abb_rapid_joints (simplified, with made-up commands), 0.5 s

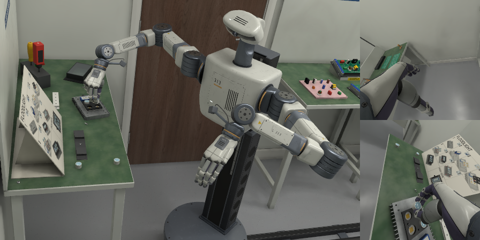R joints 91 119 -100 107 113 -52 -45, 321 -559 87, 0 0 -100, 92 39 0, 16, tips 15 31 124, 24 63 125, 6 61 125, -10 42 56, -22 42 51. L joints 89 57 -69 120 67 -90 60, 524 218 246, 0 0 -100, -100 0 0, 96, tips 15 12 123, 21 -106 124, 4 -106 125, -13 -107 122, -28 -104 102. Torso joints 685. Base. Camera 1523 749 1130, -70 -48 -53, -63 76 14
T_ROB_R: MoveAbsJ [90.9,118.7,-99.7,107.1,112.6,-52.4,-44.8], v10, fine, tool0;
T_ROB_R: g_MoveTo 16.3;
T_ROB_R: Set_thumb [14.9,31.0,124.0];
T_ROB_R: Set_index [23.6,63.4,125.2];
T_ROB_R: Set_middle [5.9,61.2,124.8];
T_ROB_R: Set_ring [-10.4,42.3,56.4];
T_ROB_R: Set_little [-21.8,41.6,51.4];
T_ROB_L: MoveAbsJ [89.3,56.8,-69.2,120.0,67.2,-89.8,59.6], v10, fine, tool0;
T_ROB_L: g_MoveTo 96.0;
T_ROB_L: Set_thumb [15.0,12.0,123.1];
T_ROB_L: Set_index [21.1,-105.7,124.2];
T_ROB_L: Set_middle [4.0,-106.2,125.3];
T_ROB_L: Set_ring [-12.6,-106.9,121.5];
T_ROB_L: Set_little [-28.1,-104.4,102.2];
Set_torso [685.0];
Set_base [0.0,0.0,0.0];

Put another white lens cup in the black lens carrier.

T_ROB_R: MoveAbsJ [95.0,117.8,-104.7,93.7,122.1,-63.2,-69.9], v150, fine, tool0;
T_ROB_R: g_MoveTo 1.4;
T_ROB_R: Set_thumb [15.3,40.2,120.7];
T_ROB_R: Set_index [22.6,57.1,123.4];
T_ROB_R: Set_middle [5.7,56.7,122.8];
T_ROB_R: Set_ring [-10.6,42.6,56.1];
T_ROB_R: Set_little [-21.4,41.5,51.4];
T_ROB_L: MoveAbsJ [89.3,56.8,-69.2,120.0,67.2,-89.8,59.5], v10, fine, tool0;
Set_base [0.1,-0.1,0.0];
